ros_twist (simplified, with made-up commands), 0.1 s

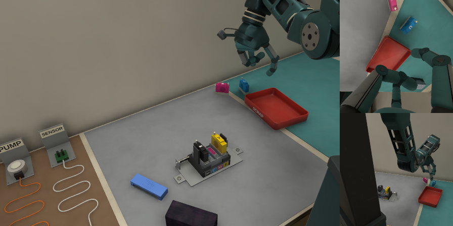R 429 76 125, 10 -23 -97, 41 -88 25, 60, tips 0 30 106, 37 21 153, -37 21 153. Base. Camera -336 320 541, 81 3 -59, -1 -100 -7

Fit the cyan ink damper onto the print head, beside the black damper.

twist: {linear: {x: 0.075, y: 0.016, z: -0.013}, angular: {x: 0.00, y: 0.00, z: 0.00}}
gripper: {position: 0.060}
thumb: {thumb_x: 0.000, thumb_y: 0.000, thumb_z: 0.000}
index: {index_x: 0.000, index_y: 0.000, index_z: 0.000}
middle: {middle_x: 0.000, middle_y: 0.000, middle_z: 0.000}
cmd_vel: {linear: {x: 0.000, y: 0.000}, angular: {z: 0.00}}
